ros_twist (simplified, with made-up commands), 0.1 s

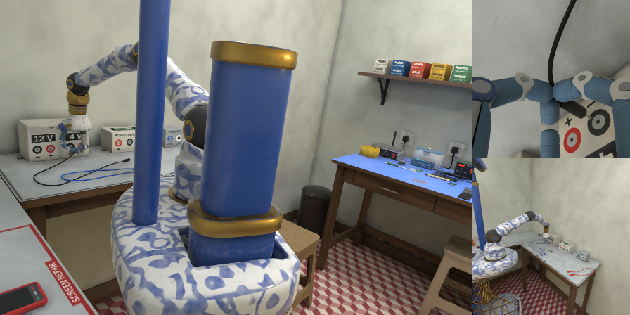R 586 317 40, 6 4 -100, 84 54 7, 1, tips 0 -7 132, 8 5 132, -9 4 132. Base. Camera -686 236 417, 88 -38 -27, -36 -92 12

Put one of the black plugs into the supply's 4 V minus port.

twist: {linear: {x: 0.034, y: 0.012, z: -0.006}, angular: {x: 0.00, y: 0.01, z: 0.07}}
gripper: {position: 0.000}
thumb: {thumb_x: 0.000, thumb_y: 0.000, thumb_z: 0.000}
index: {index_x: 0.000, index_y: 0.000, index_z: 0.000}
middle: {middle_x: 0.000, middle_y: 0.000, middle_z: 0.000}
cmd_vel: {linear: {x: 0.000, y: 0.000}, angular: {z: 0.00}}
